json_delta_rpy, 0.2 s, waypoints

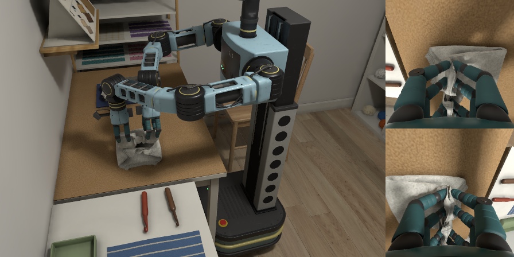R 454 88 865, 5 25 -97, -8 97 25, 2, tips 19 -9 128, 19 8 128, -19 9 129, -19 -8 128. L 563 83 865, -1 12 -99, -5 -99 -12, 0, tips 19 11 128, 19 -6 127, -19 -8 128, -19 10 128. Base. Camera 559 1079 1640, -21 -77 -60, -97 26 0

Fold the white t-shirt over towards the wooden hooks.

{"right": {"position": {"x": 0.0, "y": 4.0, "z": -9.2}, "rotation": {"roll": -1.2, "pitch": 0.4, "yaw": -0.5}, "grip": 0.00, "thumb": {"thumb_x": 0.1, "thumb_y": 18.8, "thumb_z": -10.2}, "index": {"index_x": 0.0, "index_y": -27.0, "index_z": -17.6}, "middle": {"middle_x": 0.0, "middle_y": -30.2, "middle_z": -20.2}, "ring": {"ring_x": 0.0, "ring_y": 28.3, "ring_z": -18.7}}, "left": {"position": {"x": 1.2, "y": 3.7, "z": -8.3}, "thumb": {"thumb_x": 0.0, "thumb_y": -17.8, "thumb_z": -9.3}, "index": {"index_x": 0.0, "index_y": 25.0, "index_z": -17.2}, "middle": {"middle_x": 0.0, "middle_y": 29.1, "middle_z": -19.4}, "ring": {"ring_x": 0.0, "ring_y": -30.0, "ring_z": -20.0}}, "base": {"forward": 0.0, "left": 0.1, "turn_left": 0.0}}
